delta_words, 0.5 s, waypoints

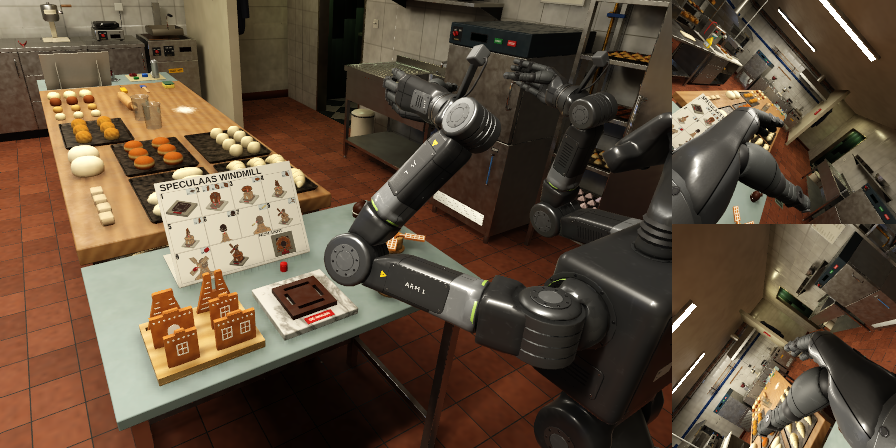R 439 196 1167, -88 -12 45, 46 -9 88, 96, tips 15 -12 123, 21 106 124, 4 106 125, -13 107 122, -28 104 102. L 179 186 933, 28 2 96, 95 11 -28, 96, tips 15 12 123, 21 -106 124, 4 -106 125, -13 -107 122, -28 -104 102. Base. Camera 812, 2 48 88, 100 -4 0

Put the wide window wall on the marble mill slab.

R left 4 down 1 away 1 tipaway 0 L left 3 down 1 away 1 tipaway 0 B501501500
